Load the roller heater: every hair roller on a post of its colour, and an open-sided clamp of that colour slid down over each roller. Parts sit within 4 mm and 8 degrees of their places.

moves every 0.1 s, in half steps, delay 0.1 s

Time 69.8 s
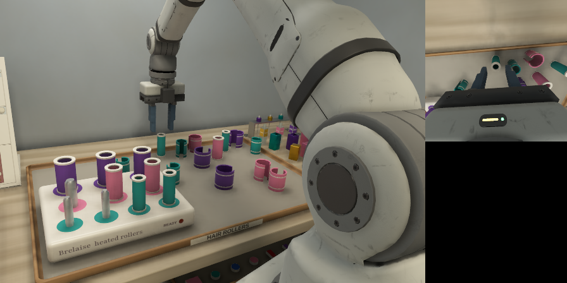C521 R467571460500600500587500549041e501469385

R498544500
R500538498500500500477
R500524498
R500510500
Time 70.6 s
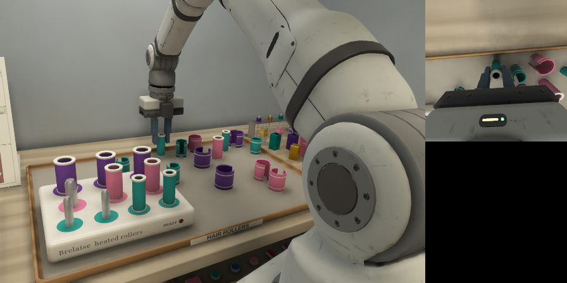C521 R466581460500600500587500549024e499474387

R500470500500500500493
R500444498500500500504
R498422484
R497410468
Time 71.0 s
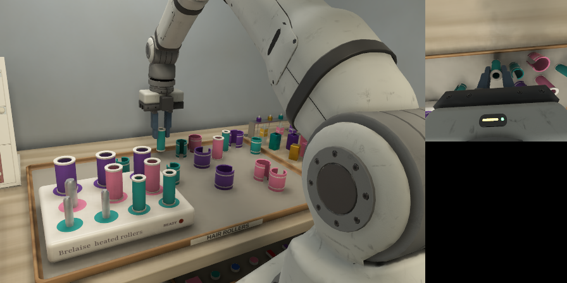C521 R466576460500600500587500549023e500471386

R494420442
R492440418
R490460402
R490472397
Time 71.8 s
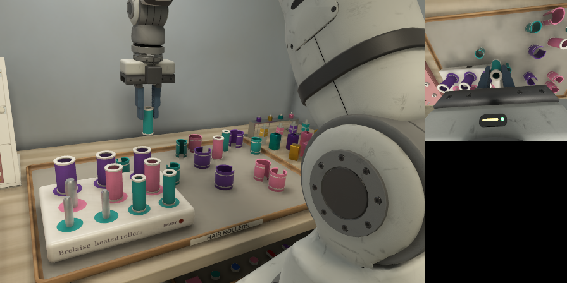C521 R463553426500600501587500549024e504444359

R489478395
R490480397
R489480395
R487480395
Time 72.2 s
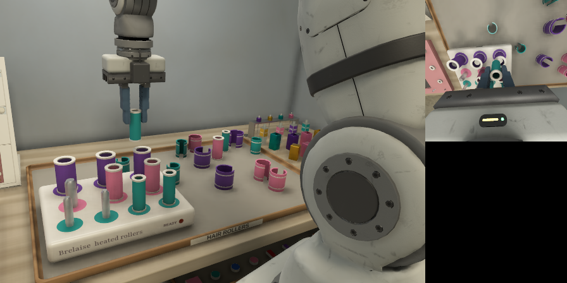C521 R460548403500600500587500549024e507435343

R488482397
R488486397
R488506401
R491526412
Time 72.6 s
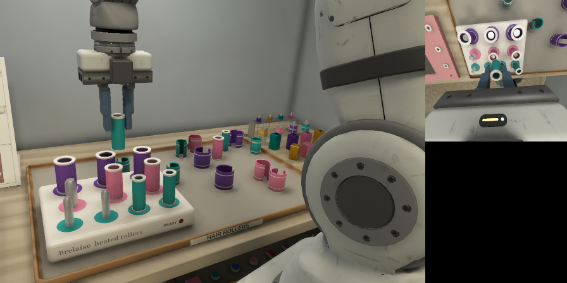C521 R458545380500600501587500549024e512430329

R492540444
R495542474
R499528492
R500510498
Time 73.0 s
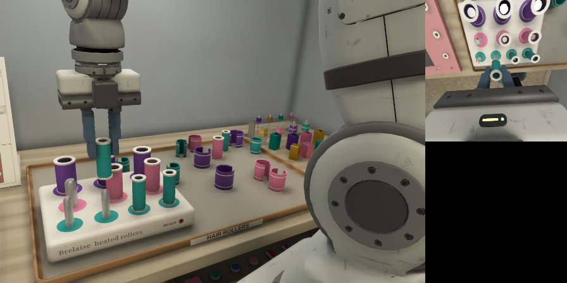C521 R456551368500600500587500549024e511430327

R500500500
hold
R500502500
R500510500
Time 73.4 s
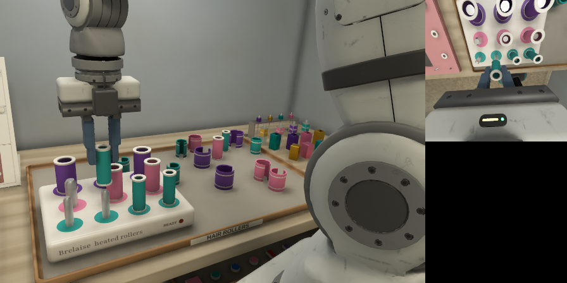C521 R456553367500600500587500549024e510430327

R500520502
R500526502
R500530500
R502544498
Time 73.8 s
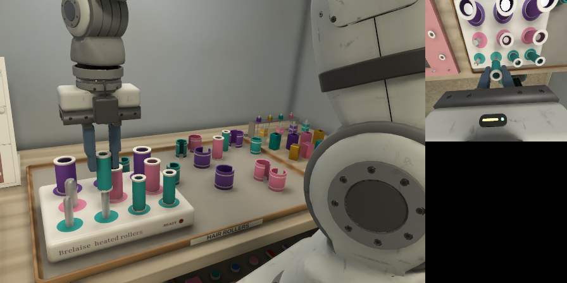C521 R456556367500600500587500549024e508431329

R500556500
R500552500
R500538500
R500518500
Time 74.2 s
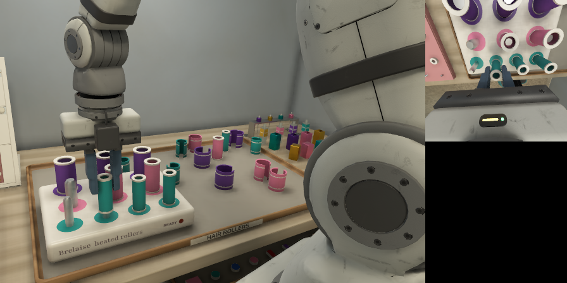C521 R456568367500600500587500549024e501434334

R500504500
hold
hold
R500500500500500500511
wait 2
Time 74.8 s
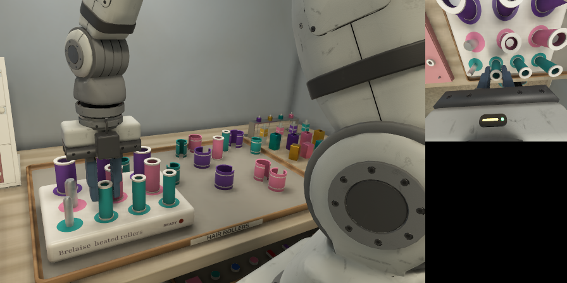C521 R456570367500600500587500549024e500435335

R500494500
R500470500
R502442502500500500513
R512422515
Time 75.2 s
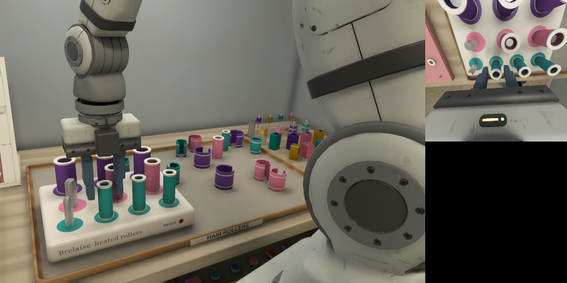C521 R456569367500600500587500549035e501434334

R520420536
R535448565
R545480588
R552504597
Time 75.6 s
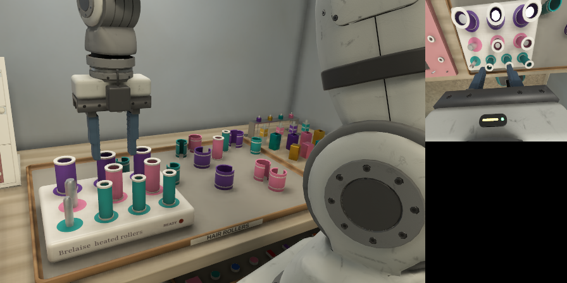C521 R459553373500600500587500549048e511430330

R552516599
R552522599
R554522599
R554522599
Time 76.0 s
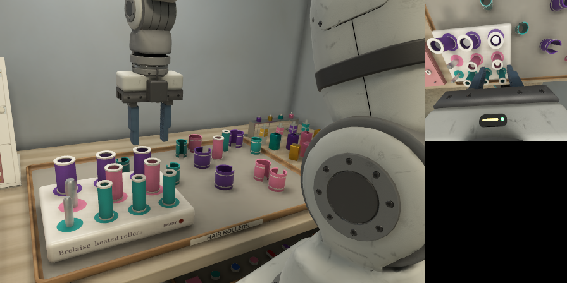C521 R471555396500600499587501549048e512433341

R554522599
R552522599
R552522599
R552522599
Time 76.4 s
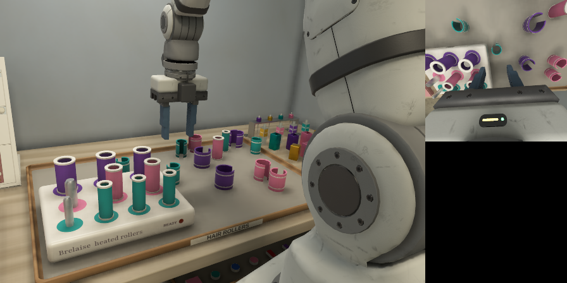C521 R483559417500600499587501549048e513439354

R554522597
R554522597
R552522597
R552524597
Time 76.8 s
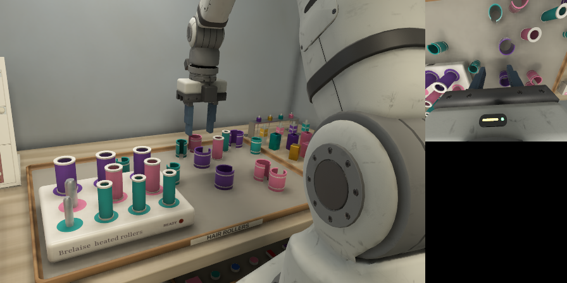C521 R494564439500600499587501549048e516447369

R550524594
R540526574
R527524550
R512514523
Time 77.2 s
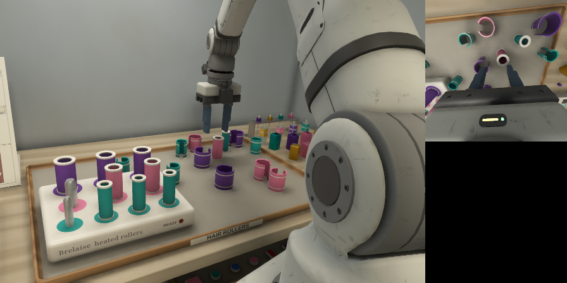C521 R505569458499600499587501549048e520459382

R503504508
hold
hold
R500518500
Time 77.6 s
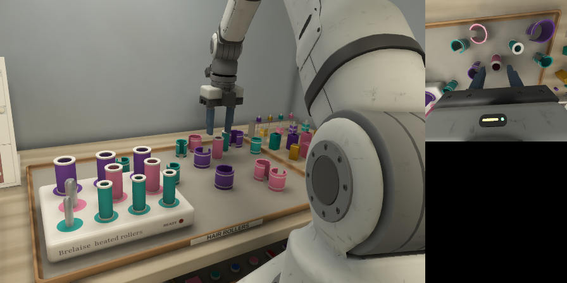C521 R506571461500600499587501549048e521461385

R500538500502500500500
R500544500
R498538500500500500478
R500524500
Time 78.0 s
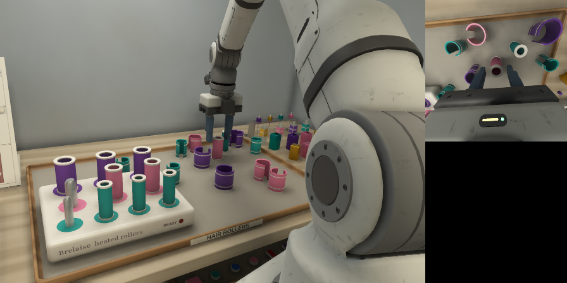C521 R506577461500600500587500549048e520464387

R500510500
hold
hold
R500498500
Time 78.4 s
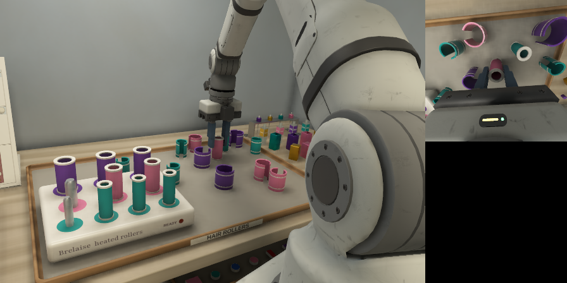C521 R506581461500600500587500549032e520466388

R500492500
R500470500500500500493
R498444496
R488422483
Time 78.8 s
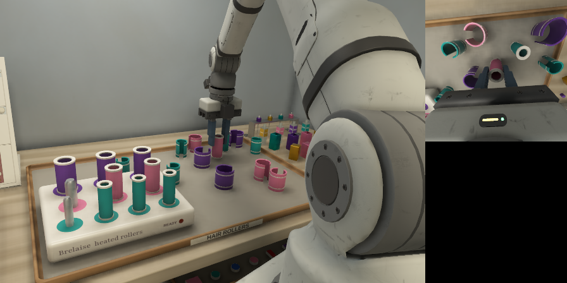C521 R506578462500600500587500549031e520464387

R474414464
R458428442500500498504
R444450427
R438468418
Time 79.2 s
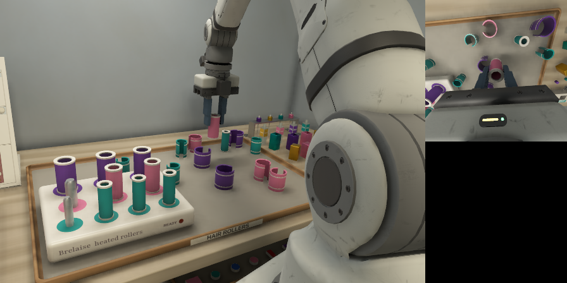C521 R502563456500600501587500549031e519453377

R435476416
R435480414
R435480414
R433480416500500502500
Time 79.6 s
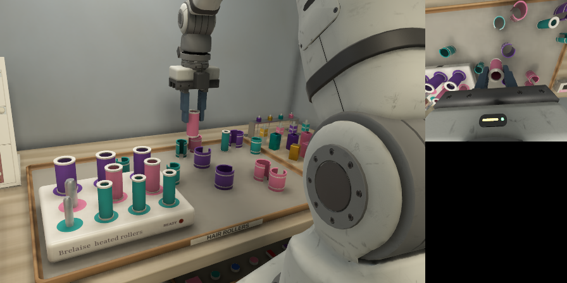C521 R487556436501600501587499549031e514444364

R433482416
R435482414
R435482414
R435480414
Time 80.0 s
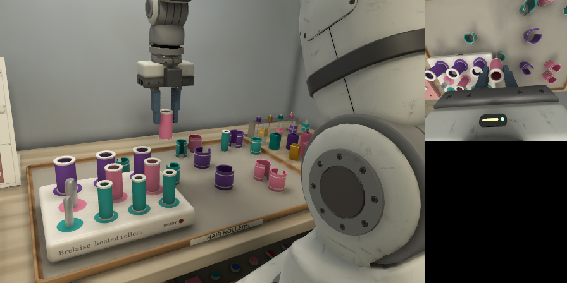C521 R472552418501600501587499549031e510438351

R435480414
R435480416
R433482416
R433482414
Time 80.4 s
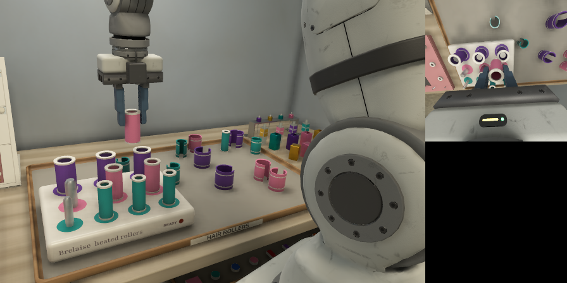C521 R458547399501600501587499549031e507434341

R435488414
R438506420498500502500
R445526429
R463542453
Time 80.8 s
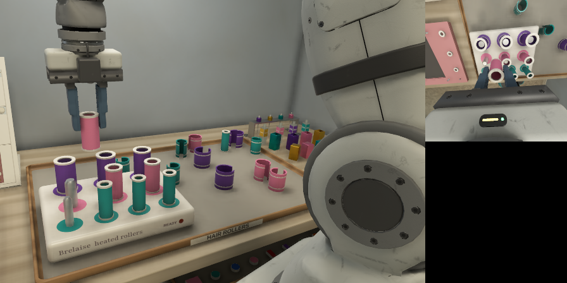C521 R444546381500600501587499549031e504433333

R482544478
R495530494
R500510500
hold
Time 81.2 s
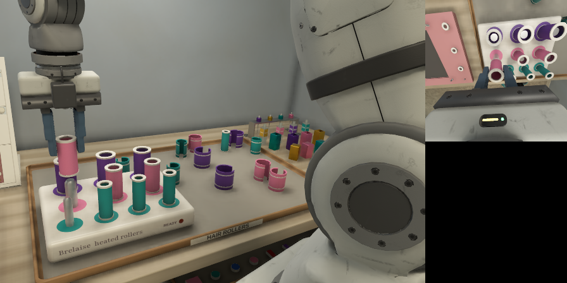C521 R439554374500600501587499549031e498435333

hold
R500510502
R500520502
R502526500
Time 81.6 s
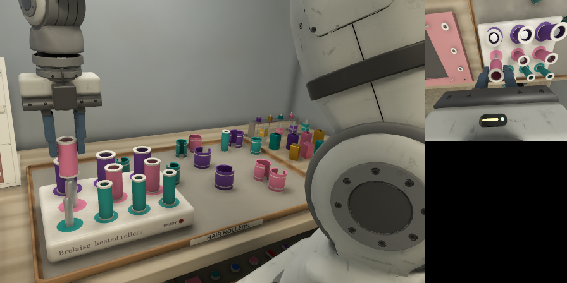C521 R439555374500600501587500549031e498435334

R502530500
R500544500
R500556500
R500550500
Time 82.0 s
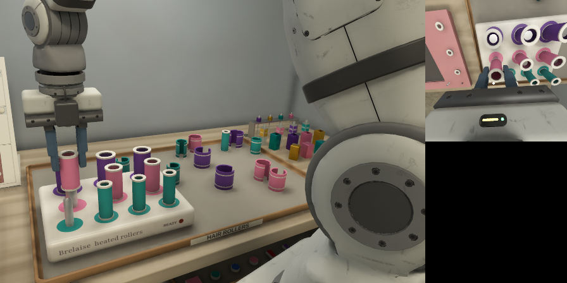C521 R439562374500600501587500549031e494438336

R500534500
R502516498
hold
hold
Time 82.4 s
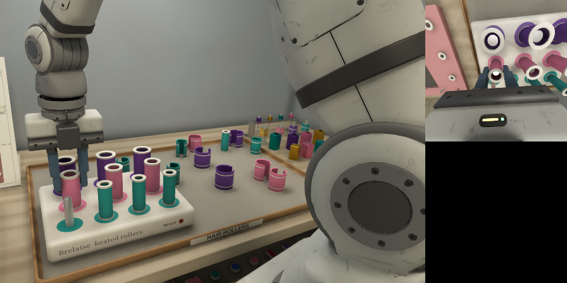C521 R439570374500600501587500549031e490441339

R502500500498500500511
hold
hold
R500494498
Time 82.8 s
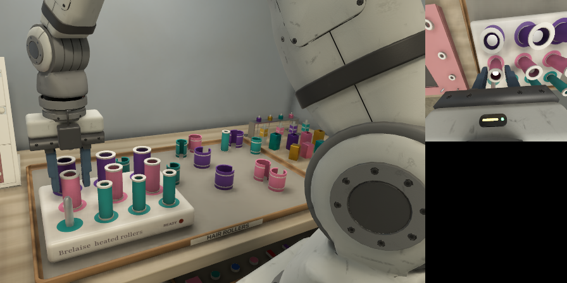C521 R439570374500600500587500549042e490441340

R500470498
R500442502
R507420509
R516412522
